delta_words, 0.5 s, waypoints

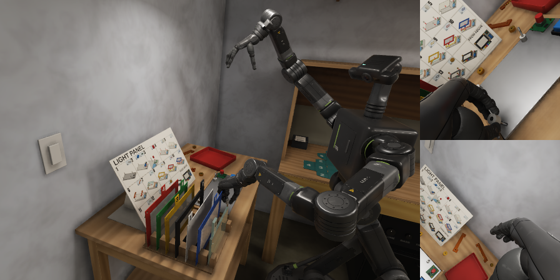R 146 82 1111, 0 100 0, -99 0 12, 96, tips 15 -12 123, 21 106 124, 4 106 125, -13 107 122, -28 104 102. L 112 598 822, -2 100 0, 80 2 -60, 9, tips 15 -34 124, 24 -58 125, 6 -58 125, -10 -43 56, -22 -42 51. Base. Camera 656, 2 37 93, 100 -6 0

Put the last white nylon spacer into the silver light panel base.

R right 0 tipaway 0 L down 13 close 9t501490497i499505498m500505498r500500500l500500500 B500500500
